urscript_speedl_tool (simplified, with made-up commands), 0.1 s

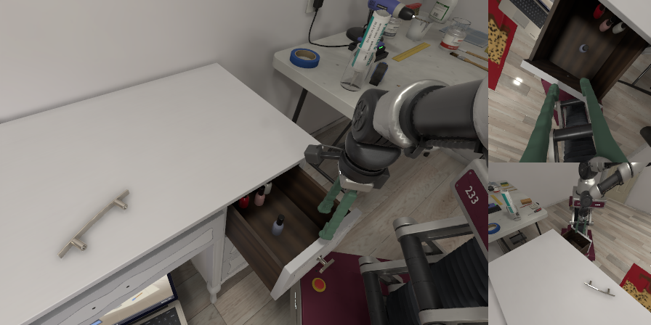R 213 473 292, -1 100 0, 14 0 99, 45. Camera 671, 7 73 68, 100 -9 0

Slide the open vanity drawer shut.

speedl(in_tool([-0.150, -0.095, 0.042, -0.05, 0.12, 1.53]), a=5)
rq_move(128)
